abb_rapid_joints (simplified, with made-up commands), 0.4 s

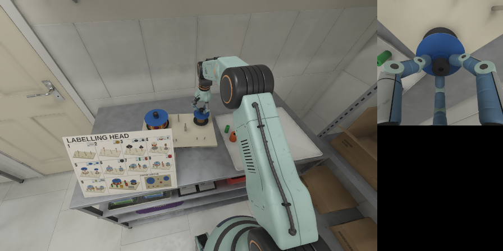R joints 2 51 62 0 62 -14, 645 -17 968, 0 0 -100, 98 22 0, 35, tips 0 -25 147, 22 12 147, -22 12 147. Torso joints 316. Base. Head -12 50. Camera 45 194 1564, 63 -14 -76, -21 -98 0
MoveAbsJ [1.5,50.8,62.2,0.2,62.3,-14.1], v10, fine, tool0;
g_MoveTo 34.7;
Set_thumb [0.0,-25.1,146.6];
Set_index [22.2,12.4,146.6];
Set_middle [-22.3,12.4,146.6];
Set_torso [316.0];
Set_base [0.0,0.0,0.0];
Set_head [-12.1,49.6];

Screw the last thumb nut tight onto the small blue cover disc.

MoveAbsJ [1.5,51.2,61.4,0.4,62.8,-65.7], v10, fine, tool0;
g_MoveTo 34.5;
Set_thumb [0.0,-24.8,146.7];
Set_index [21.8,12.4,146.7];
Set_middle [-22.4,12.5,146.6];
Set_base [0.0,-0.2,0.0];
